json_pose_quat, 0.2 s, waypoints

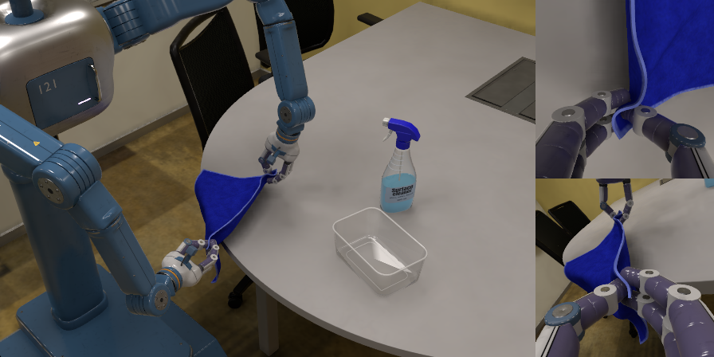R 428 141 51, -30 94 -19, 90 21 -37, 0, tips 0 -4 145, 12 4 147, -12 2 147. L 347 438 54, -31 -10 -95, -91 -26 32, 0, tips 0 5 145, 12 -3 148, -12 -1 145. Camera 1354 -531 1109, -58 55 -61, 71 71 -3
{"right": {"position": [0.428, 0.141, 0.051], "rotation": [0.576, -0.568, -0.523, -0.268], "gripper": 0.000, "thumb": [0.000, -0.004, 0.145], "index": [0.012, 0.004, 0.147], "middle": [-0.012, 0.002, 0.147]}, "left": {"position": [0.347, 0.438, 0.054], "rotation": [0.135, 0.789, -0.593, -0.093], "gripper": 0.000, "thumb": [0.000, 0.005, 0.145], "index": [0.012, -0.003, 0.148], "middle": [-0.012, -0.001, 0.145]}}

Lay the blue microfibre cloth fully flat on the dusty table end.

{"right": {"position": [0.427, 0.169, 0.043], "rotation": [0.588, -0.573, -0.496, -0.282], "thumb": [0.000, 0.027, 0.122], "index": [0.012, -0.022, 0.130], "middle": [-0.012, -0.024, 0.130]}, "left": {"position": [0.367, 0.472, 0.046], "rotation": [0.093, 0.769, -0.628, -0.070], "thumb": [0.000, -0.028, 0.122], "index": [0.012, 0.026, 0.130], "middle": [-0.012, 0.023, 0.131]}}
